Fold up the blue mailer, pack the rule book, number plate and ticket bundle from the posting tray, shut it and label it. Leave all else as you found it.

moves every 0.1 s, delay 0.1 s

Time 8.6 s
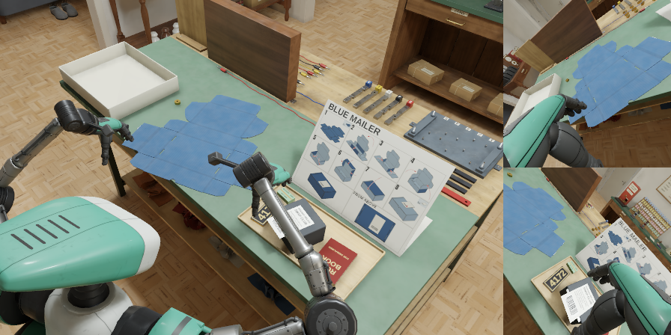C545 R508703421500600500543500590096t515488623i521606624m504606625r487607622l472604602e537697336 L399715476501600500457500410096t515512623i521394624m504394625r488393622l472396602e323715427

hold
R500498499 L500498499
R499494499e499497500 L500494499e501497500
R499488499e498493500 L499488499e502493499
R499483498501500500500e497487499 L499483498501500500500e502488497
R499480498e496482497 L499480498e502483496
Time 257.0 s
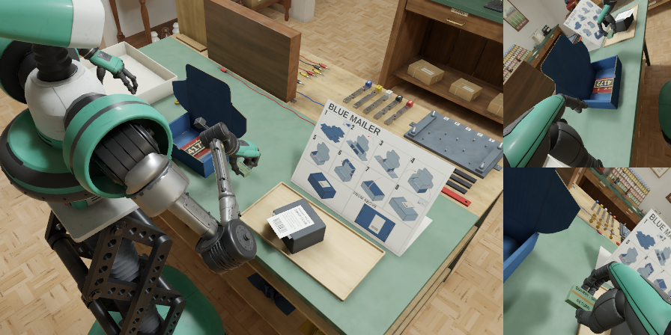C545 R491731476501600499576500565025t514526624i523566625m506566625r490542556l478542551e486692377 L384707542500600500400500503096t515512623i524394624m506394625r490460566l478461560e308608503

R456499547500496500500e481512552
R457499547500495500500e479507552
R456499547500495500500e477503550
R456499547501496500500e475500549
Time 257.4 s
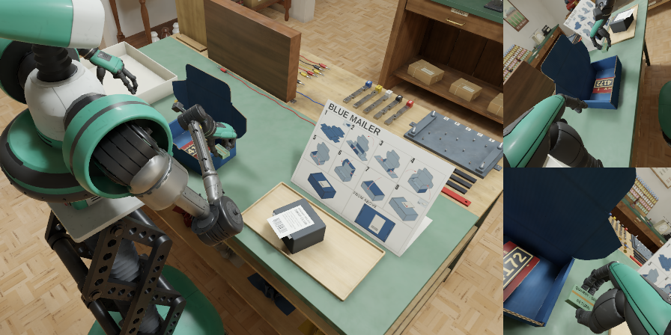C545 R473731496500600499572501570025t514526624i523566625m506566625r490542556l478542551e479697398 L384706542500600500400500503096t515512623i524394624m506394625r490460566l478461560e308608503

R456498548501496500500e474496548
R456499547501496500500e476490548
R459499544501496500500e486481547
R475499528e495483531
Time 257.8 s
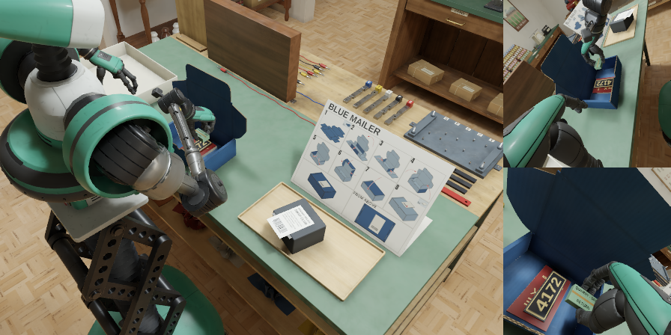C545 R455730516500600499567501574025t514526624i523566625m506566625r490542556l478542551e468695419 L384707542500600500400500503096t515512623i524394624m506394625r490460566l478461560e308608503

Re500492512
R500500500
hold
R501503499
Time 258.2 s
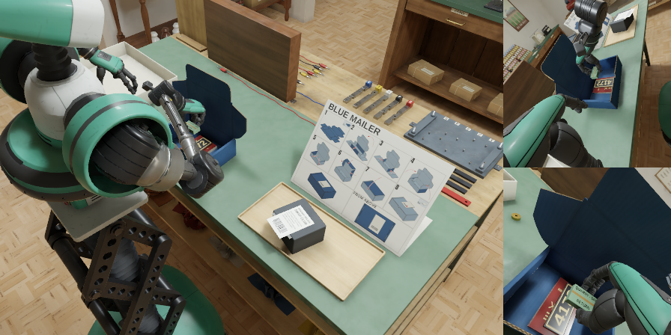C545 R448730523500600499566500575025t514526624i523566625m506566625r490542556l478542551e467691427 L384707542500600500400500503096t515512623i524394624m506394625r490460566l478461560e308608503

R502521501501499500500e509496500
R502540501e514491503
R504544501e513489505
R504536501e508490507
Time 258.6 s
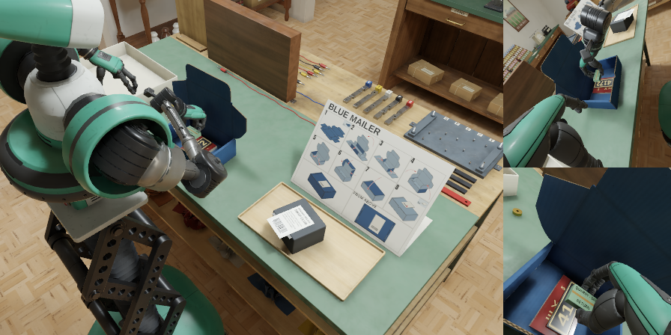C545 R448738523500600500565500576025t514526624i523566625m506566625r490542556l478542551e470689427 L384707542500600500400500503096t515512623i524394624m506394625r490460566l478461560e308608503

R503525501e505493506
R501516500e502496504
R500508499e501498502
hold
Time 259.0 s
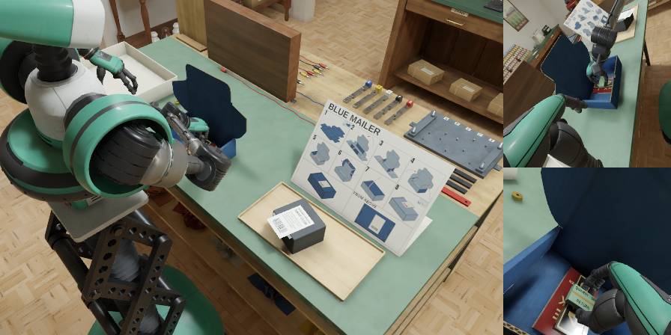C545 R449750524500600500565500576025t514526624i523566625m506566625r490542556l478542551e472686430 L384707542500600500400500503096t515512623i524394624m506394625r490460566l478461560e308608503

hold
hold
Rt500510497i500495498m500495498r500501500
Rt500504499i500498499m500498499
Rt500499500i500501500m500501500r500499500
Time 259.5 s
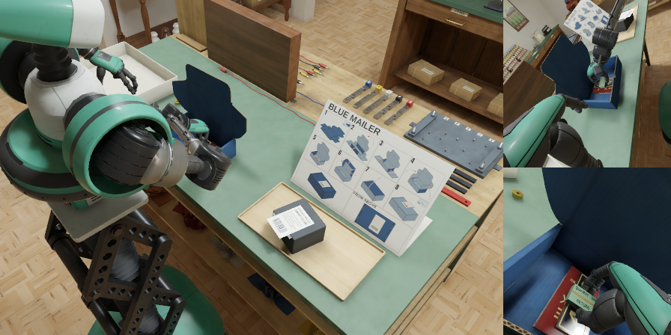C545 R449751524500600500565500576025t514526624i523566625m506566625r490542556l478542551e472686430 L384707542500600500400500503096t515512623i524394624m506394625r490460566l478461560e308608503

Rt500499500i500502500r500499500
Rt500498500i500502500m500502500
Rt500498500i500503500m500503500
Rt501495500i500506500m500506500r500500501l500499501
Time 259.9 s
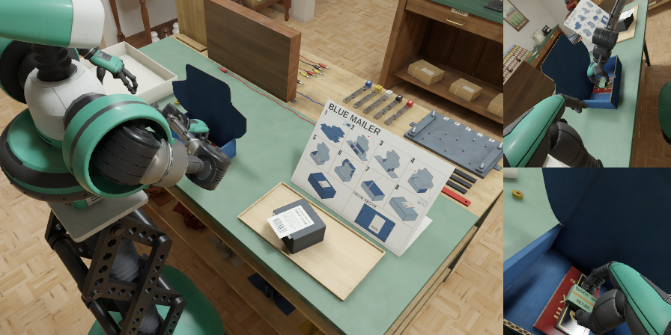C545 R449751524500600500565500576029t514523624i524568625m506568625r490542556l478542551e472686430 L384707542500600500400500503096t515512623i524394624m506394625r490460566l478461560e308608503

Rt501494500i500507500m500507500r500498503
Rm500506500r500499506l501498505
Rr500499504l501499503
Rr500500503l501499506
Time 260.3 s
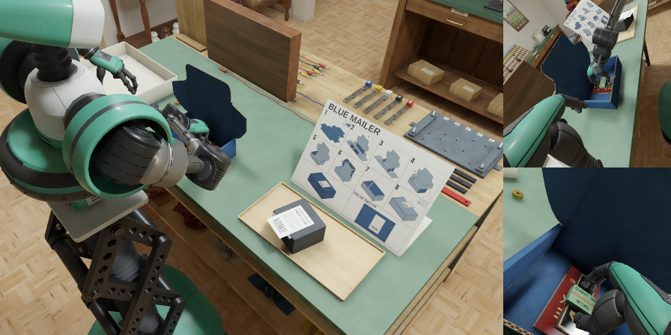C545 R449751524500600500565500576042t515518624i524575625m506575625r490540559l478541553e472686430 L384707542500600500400500503096t515512623i524394624m506394625r490460566l478461560e308608503

Rr500500502l500499504
Rr500500502l500499504
Rr500500502
Rr500500502
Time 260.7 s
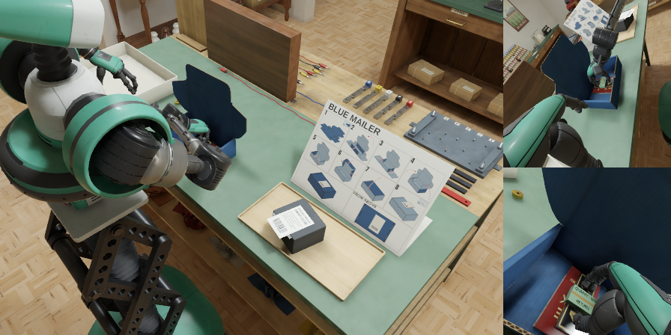C545 R449751524500600500565500576044t515517624i524576625m506576625r490540564l478539559e472686430 L384707542500600500400500503096t515512623i524394624m506394625r490460566l478461560e308608503

Rr500500502
hold
R500496500t500499500i500501500m500501500 Lt500497501i500503501m500503500
R499478499 Lt500492501i500508501m500509500
R498459497i500501500 Lt500488501i500511501m500512500
R499451494500499500500 L502499500t500488500i500512500m500512500
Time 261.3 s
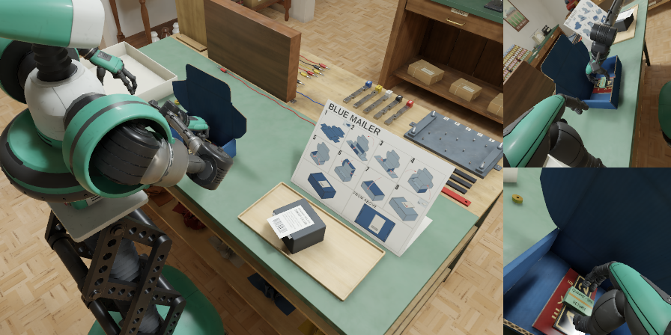C545 R449745524500600501565499576045t515516624i524577625m506577625r490540566l478539559e473686430 L384707542500600500400500503092t515507624i524400626m506400625r490460566l478461560e308608503

R502454489500497500500e520490495 L505497500500502499500t500489500i500511500m500512500
R512465478500492500500e530491482 L512494500499505499500t500488500i500511500m500512500
R521477468501488500500e538493466 L518490500499507498500t500486500i500512500m500512500
R528486460502485500500e542493453 L523488500499508498500t500495500i500501500m500501500
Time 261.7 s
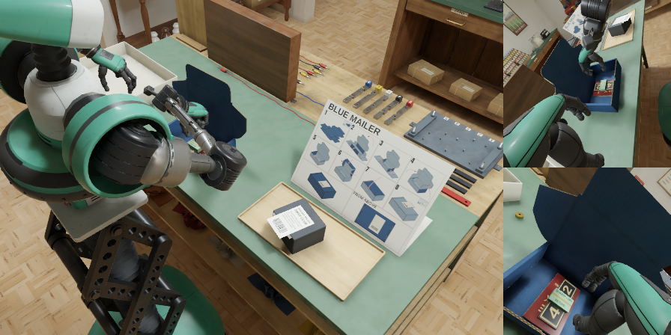C545 R451728517500600502560498580046t515516624i524577625m506577625r490540566l478539559e482682426 L387705542501600499400501508062t515492624i524415626m506415625r490460566l478461560e308609504

R530490456502483500500e541490446 L526487500500509498500t501483499i499507500m500507499r500500498l500500498
R531491454502482500500e538485441 L526487500499509498500t500499500i500504500m500504500r499500500l500500499
R531491455502483500500 L525487500499509497500t500494499m500505499
R530490456502483500500 L525487501499510497500t499504500m500501500r500500501
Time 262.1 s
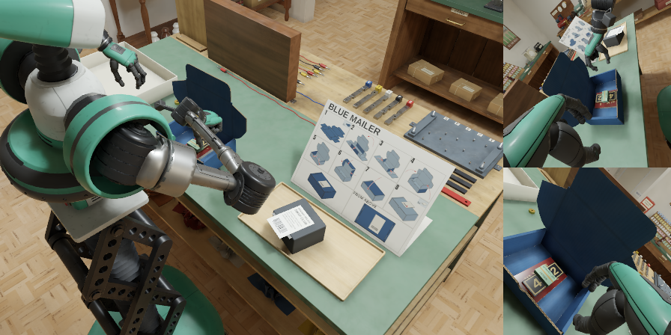C545 R464723500501600506539494592046t515516624i524577625m506577625r490540566l478539559e498678405 L398700542504600498402504520044t516481624i523422626m506422625r490460565l478461559e310613509

R530490456502482501500 L525487500499510497500
R531490455502482501500 L525487501499510497500
R532491455502483501500 L526487500499509497500
R532491455502483500500 L526487500499509497500
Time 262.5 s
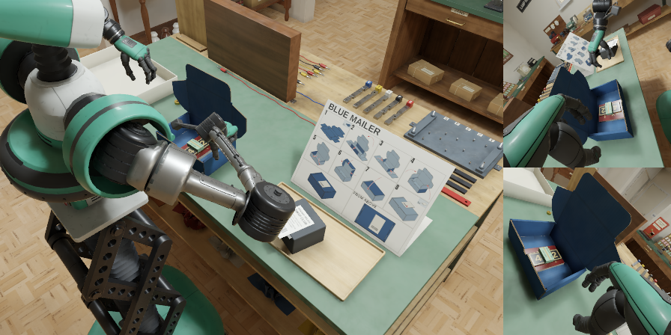C545 R476719482499600510516491598046t515516624i524577625m506577625r490540566l478539559e507668379 L408694542508600496406509534046t515483624i524423626m506423625r490460566l478461559e313620516

R531491455502482500500 L526488501499509498500
R531490455502482501500 L526487501499510497500
R531490456503483501500 L525487501499510497500
R531490457503483501500 L525487501500509497500
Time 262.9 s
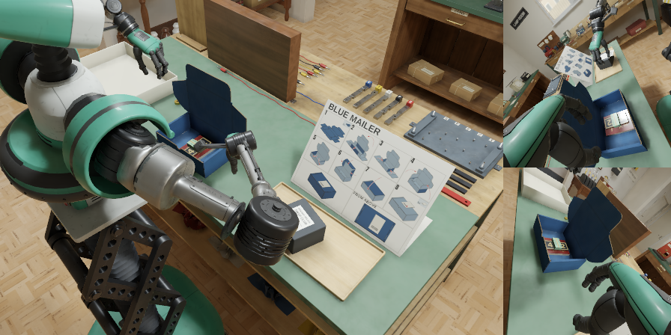C545 R488715464497599512491487599046t515516624i524577625m506577625r490540566l478539559e506652356 L419689542511599493412513546046t515483624i524423626m506423625r490460566l478461559e318630523

R531490458503483501500 L525488501500509498500
R531490458503483501500 L525488500499509498500
R530491459503484501500 L524488500499509498500
R520493472502489500500 L517491501500506498500
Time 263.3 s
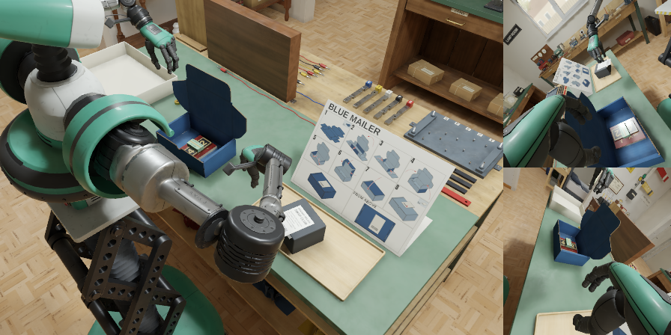C545 R500711447495599516468484593046t515516624i524577625m506577625r490540566l478539559e499641342 L429684542513599490419516557046t515483624i524423626m506423625r490460566l478461559e327641530

R509496488501495500500
hold
L499500500
hold
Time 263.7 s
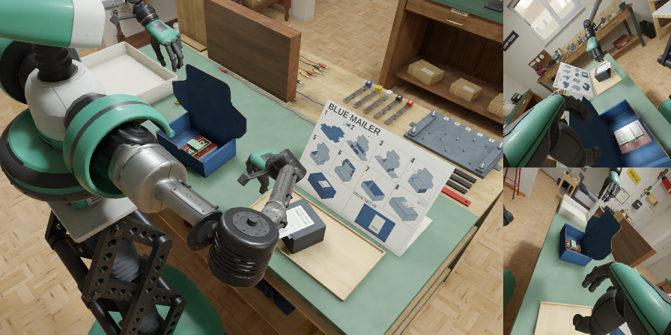C545 R504710442494598517462482591046t515516624i524577625m506577625r490540566l478539559e496638338 L433683542514598490422517560046t515483624i524423626m506423625r490460566l478461559e332645532

hold
L500500500
hold
L499500500
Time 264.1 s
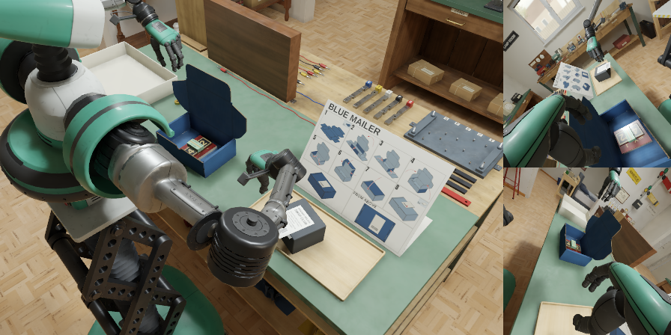C545 R504710441494598516462482591046t515516624i524577625m506577625r490540566l478539559e496638338 L433683542514598490422517560046t515483624i524423626m506423625r490460566l478461559e332645532

hold
hold
R500500500
B500502501
B498510506
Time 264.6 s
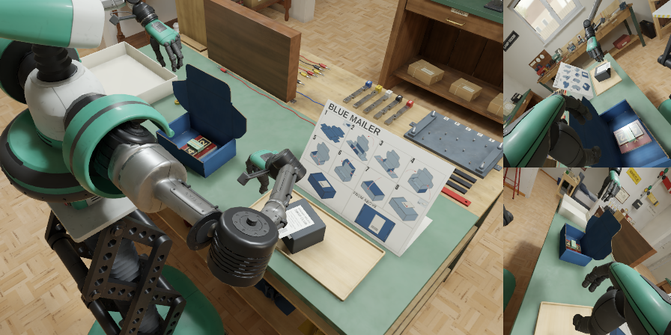C545 R504710442494598516462482591046t515516624i524577625m506577625r490540566l478539559e496638338 L432683542514598490422517560046t515483624i524423626m506423625r490460566l478461559e332645532

L499500501 B496521513
B493531519
B492538522
B491541524
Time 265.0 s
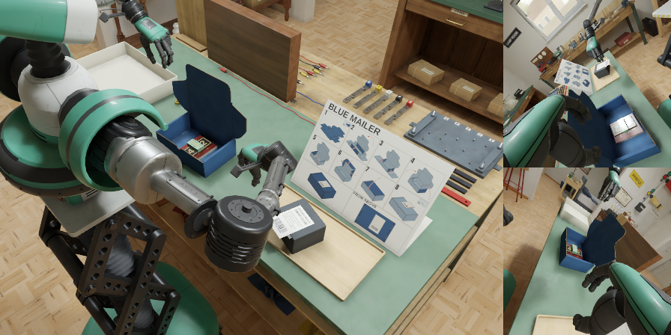C545 R496711451492598516458482589046t515516624i524577625m506577625r490540566l478539559e493638346 L421683548514599490419517557046t515483624i524423626m506423625r490460566l478461559e322645534

B491540524
B492535522
B494527517
B497515510
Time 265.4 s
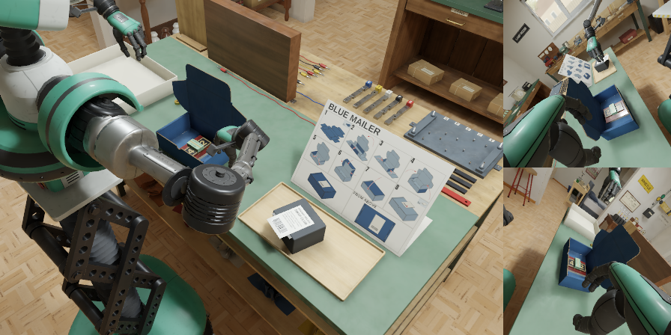C545 R480710467492599515452483586046t515516624i524577625m506577625r490540566l478539559e484639361 L398683559515598491416518551046t515483624i524423626m506423625r490460566l478461559e302645538

hold
hold
hold
hold
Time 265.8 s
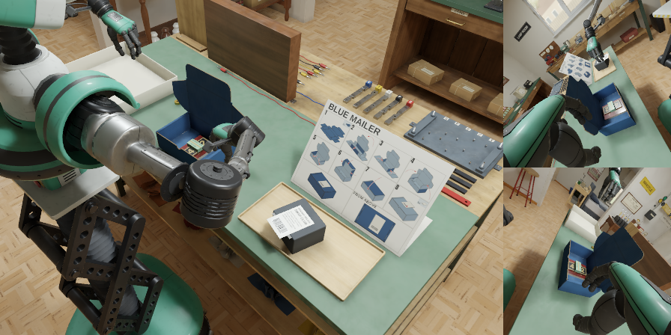C545 R478710468492598515452482586046t515516624i524577625m506577625r490540566l478539559e482638365 L395683560515598491415517550046t515483624i524423626m506423625r490460566l478461559e296645538

hold
hold
hold
hold
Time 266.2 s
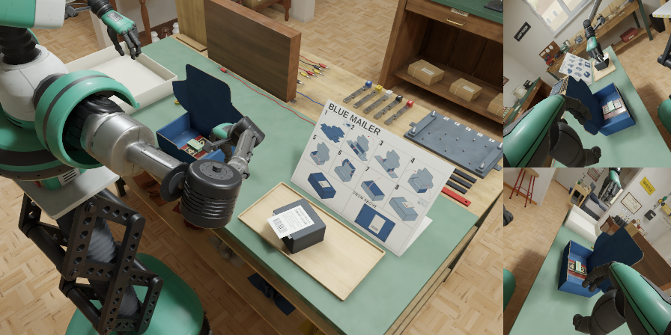C545 R478710469492598515452483586046t515516624i524577625m506577625r490540566l478539559e482638365 L395683560515598491415518550046t515483624i524423626m506423625r490460566l478461559e296645539

hold
R508497512506490499500 L509505502502508495500
R514493525511480498500 L516511506503517489500
R519490534514475497500 L522516508504521486500
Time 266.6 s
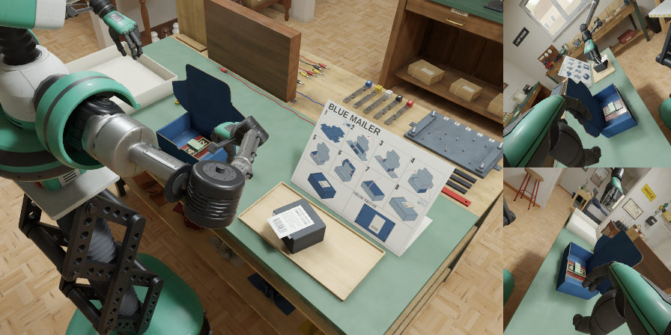C545 R480709471491598520444479580046t515516624i524577625m506577625r490540566l478539559e483639366 L397684560519598492420520557046t515483624i524423626m506423625r490460566l478461559e298646539

R520491535514475497500 L523516509504521486500
R520491534515475497500 L523515508504521486500
R519491532515475497500 L522514507504520486500
R519491531514475496500 L521514507505520487500
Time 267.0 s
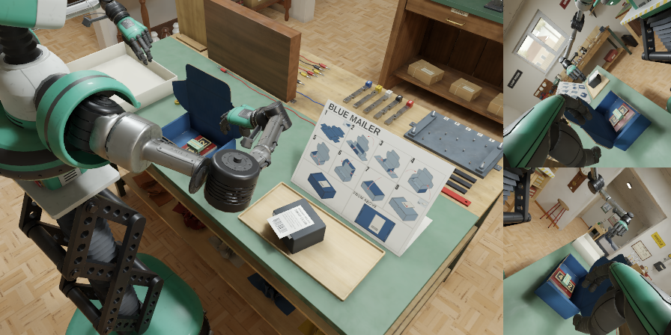C545 R488705486486592535419468550046t515516624i524577625m506577625r490540566l478539559e490648381 L407690564536593488446531578046t515483624i524423626m506423625r490460566l478461559e310657543

R519491532514475496500e508513554 L521514508505520487500
R520491534514475497500 L522515509505521486500
R519492534514476497500 L522516508505520487500
R514496531512479497500 L522517505504518489500
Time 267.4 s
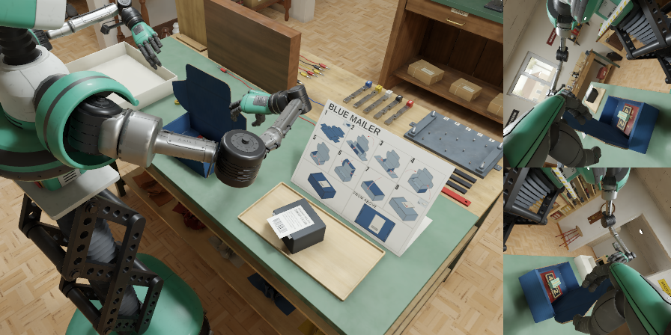C545 R495701500474585546407466511046t515516624i524577625m506577625r490540566l478539559e493654404 L417696567549585482477533592046t515483624i524423626m506423625r490460566l478461559e326664546

R507501528509484497500 L521518500503514491500
R496511523505490497500 L520520493502508494500
R488519519502495498500 L519523488502504497500
R483524515 L519525485e513507496
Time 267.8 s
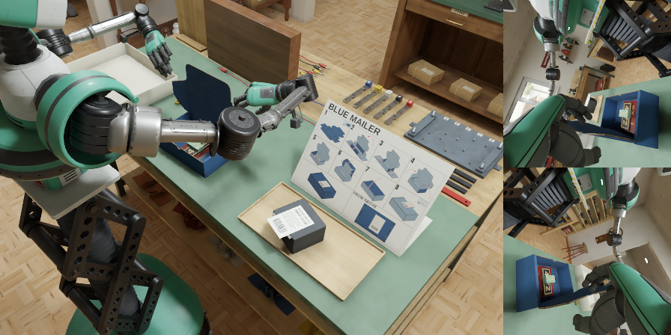C545 R496703511467580550406469488046t515516624i524577625m506577625r490540566l478539559e490656426 L426704565555580476497531595046t515483624i524423626m506423625r490460566l478461559e341667545

R483523514 L518523485
R489515509 L512514490
R496506504 L504506496
hold
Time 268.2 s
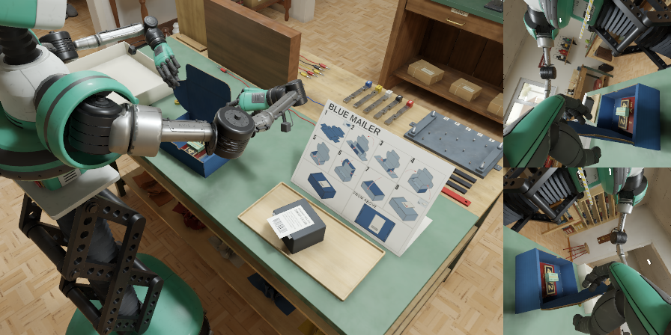C545 R491711516467580550406469487046t515516624i524577625m506577625r490540566l478539559e487660431 L432712560555580476498530595046t515483624i524423626m506423625r490460566l478461559e346669544

hold
hold
hold
R500500500501500500500 L500499500
L499499500
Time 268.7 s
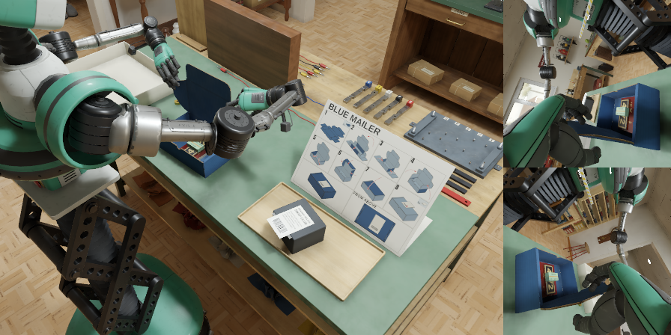C545 R491711516467580550406469487046t515516624i524577625m506577625r490540566l478539559e487660431 L432712560555580476498530595046t515483624i524423626m506423625r490460566l478461559e346670544

hold
hold
hold
R495499496500510504500e508503477 L500499496496490500500
R491499493500519509500e510507455 L499498493491481499500
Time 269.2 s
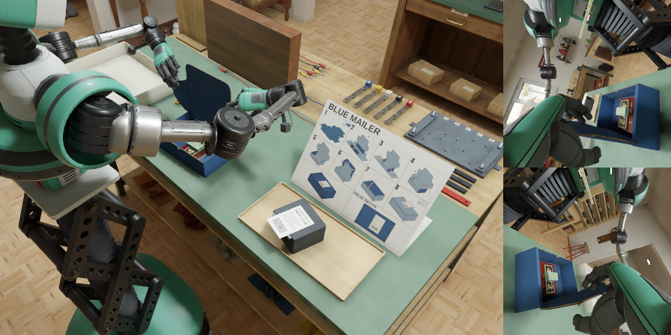C545 R491711516467580551406469487046t515516624i524577625m506577625r490540566l478539559e487660431 L431712560555580476498530595046t515483624i524423626m506423625r490460566l478461559e345670544

R488498490500524511500 L497498490489476498500
R487497491500525511500 L497497490489476498500
R488497493499525511500 L498497491490476498500
R490498496499525511500e495510457 L500498492490475499500
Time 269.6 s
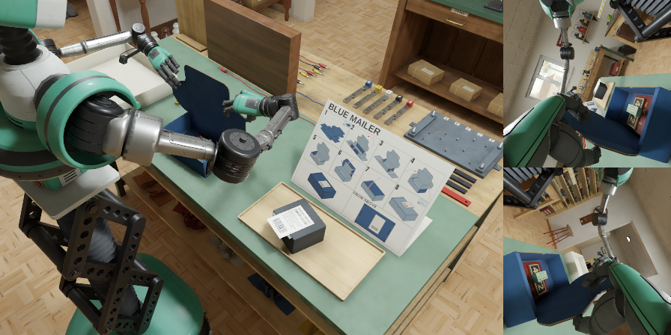C545 R487710513474576559411458515046t515516624i524577625m506577625r490540566l478539559e490663412 L431711558562577483471542586046t515483624i524423626m506423625r490460566l478461559e331675540

R492498499499525510500t501501500e492512462 L501499493490475499500
R493498500499525510500t501502500e492509465 L502499493491475500500
R492498501498525509500e492507469 L502499493491475500500e470497491
R492498501498525509500t502503500 L502499493491475501500
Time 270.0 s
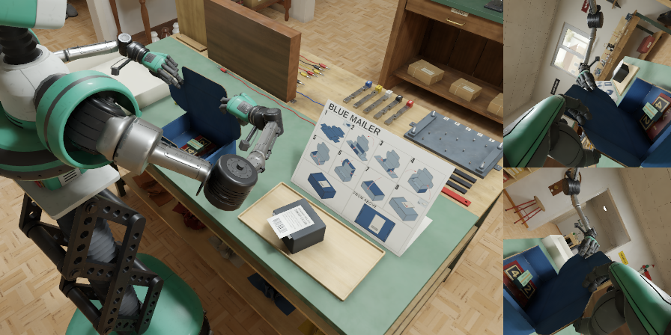C545 R485710513485575565428447545047t513514624i524577625m507577625r490540566l478539559e488667396 L432710555566575496444553564047t514484624i524423626m506423625r490460566l478461559e316677535

R491498502497526508500t503503500 L503499492491475502500
R491498504496525508500t503504500 L504500491492476502500t502499501
R492499504497519506500t504504500m499501501 L504500492494482502500
R494499503498512504500t504505500 L503501494496488501500t504498501
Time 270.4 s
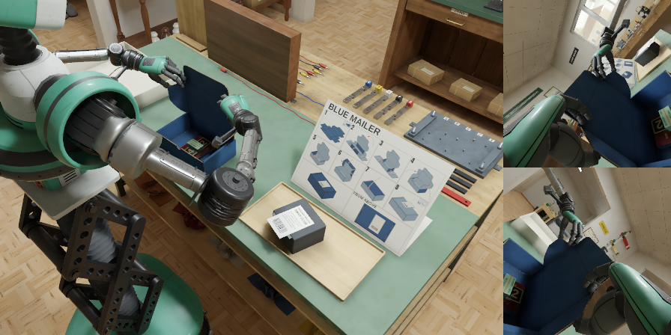C545 R482709513499577564455443568047t513514624i524577625m507576625r490540566l478539559e486666387 L433710553563577509425557534048t513485624i524423626m506423625r490460566l478461559e307672534

R495499503499509503500 L503501496497491501500t504497500
R495499503499508502500m500502501 L504501495497492501500t505497500
R494499503498508502500 L507496491497494499500e506473516
R494499502498508502500m500502500 L505497492497493499500e509466519
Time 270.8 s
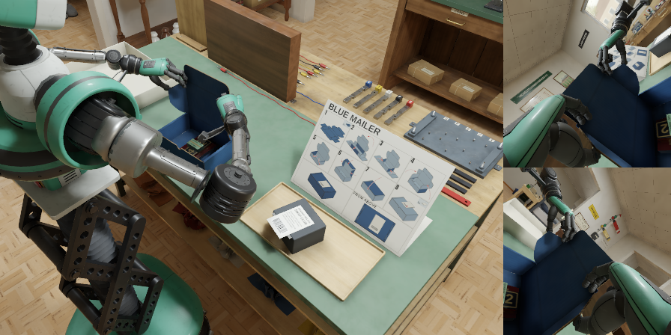C545 R480709514505578562468442575046t515516624i524577625m506576626r490540566l478539559e488662387 L434710551560579514420557519047t514484625i524423626m506423625r490460566l478461559e305666537

R487499508499507503500t503505500m500502500 L509500491498492501500t504497500e516468520
R477500516499506502500 L516504485498492502500t503496499e525477519
R474499521501498501500 L521503481499500500500e523498510
R480499520504488499500m500499499 L522500484501511497500
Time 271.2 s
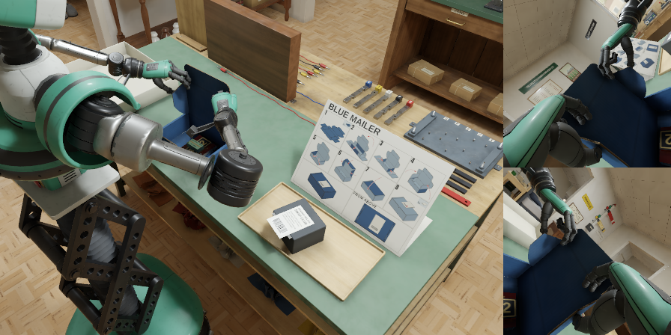C545 R475709518508579560478442579046t516516625i524577625m506579626r490540566l478539559e492655393 L438709547558579518419558510046t516484625i524423626m506423625r490460566l478461559e312654545

R487501514504485499500 L516500490502515496500
R494501506502491499500m500499500
L501500499501503499500t501498500
Rt501502499 Lt500498500
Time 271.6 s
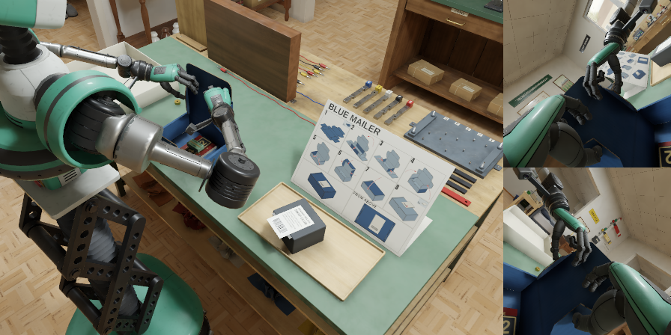C545 R469709524500577564466440572044t516518625i524577625m506578625r490540566l478539559e489663396 L445710542563577510423560522046t517483624i524423626m506423625r490460566l478461559e315663543

Rt500501499 Lt499498500
L501500500
Rt499501500 Lt499498500
Re497507498 Lt499499500
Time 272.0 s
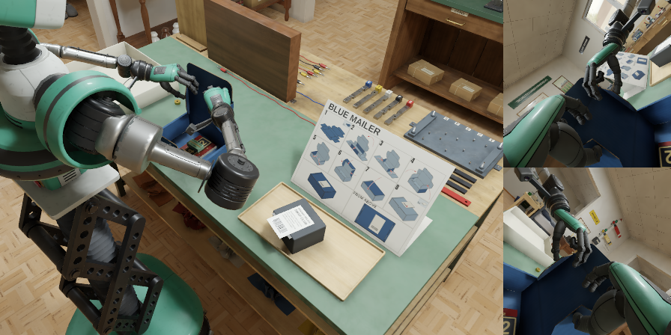C545 R469709524500577564466440572044t516518624i524577625m506578626r490540566l478539559e489664396 L445710542563577510424560523046t516483624i524423626m506423625r490460566l478461559e315663542

R500500500t499501500
Rt500501500e495511497
Re493512497
Re491515496
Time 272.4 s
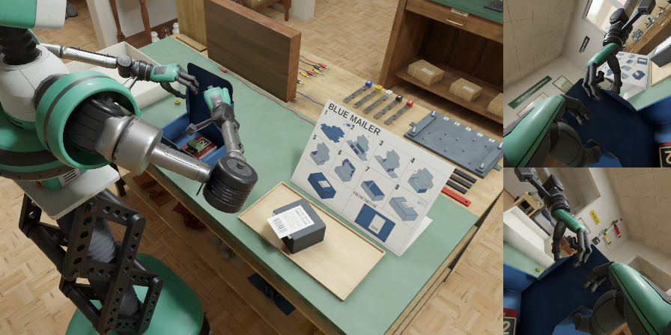C545 R469709524500577564466440572045t515517624i524577625m506578626r490540566l478539559e488666395 L445710542564577510424560523046t515483624i524423626m506423625r490460566l478461559e315663543

R500499501e490517496
Rt500501500e487521496
R503499497500501500500t500500501i500497500m500496500e487519493 L497499503499499501500t500499500i500504500m500502501
R517496486498506501500t500500501i500496500m500495500e493503483 L483495514499494503500t501500500i500505500m500508501
